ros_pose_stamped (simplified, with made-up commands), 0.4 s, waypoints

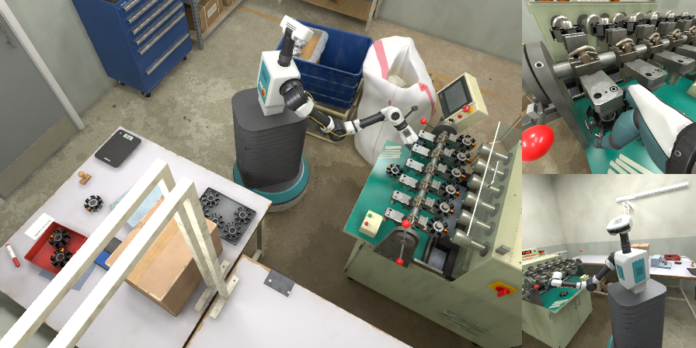R 675 -465 863, 62 -8 -78, -5 -100 6, 80, tips 15 0 125, 21 95 125, 4 95 125, -12 88 122, -28 91 109. Base. Camera -479 -1375 2469, 15 51 -85, 96 -28 0
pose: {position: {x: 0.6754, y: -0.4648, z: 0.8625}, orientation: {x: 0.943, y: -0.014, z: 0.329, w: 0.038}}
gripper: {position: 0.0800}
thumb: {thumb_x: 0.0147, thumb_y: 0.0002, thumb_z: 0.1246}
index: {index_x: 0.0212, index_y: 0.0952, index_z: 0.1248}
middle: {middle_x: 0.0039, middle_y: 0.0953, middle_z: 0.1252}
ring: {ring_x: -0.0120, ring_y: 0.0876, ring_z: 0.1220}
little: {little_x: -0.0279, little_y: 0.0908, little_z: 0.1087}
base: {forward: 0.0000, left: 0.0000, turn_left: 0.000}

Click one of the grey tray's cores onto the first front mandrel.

pose: {position: {x: 0.6754, y: -0.4647, z: 0.8933}, orientation: {x: 0.945, y: -0.016, z: 0.325, w: 0.032}}
gripper: {position: 0.0651}
thumb: {thumb_x: 0.0196, thumb_y: 0.0595, thumb_z: 0.1106}
index: {index_x: 0.0201, index_y: 0.0595, index_z: 0.1219}
middle: {middle_x: 0.0045, middle_y: 0.0746, middle_z: 0.1232}
ring: {ring_x: -0.0124, ring_y: 0.0893, ring_z: 0.1218}
little: {little_x: -0.0280, little_y: 0.0916, little_z: 0.1088}
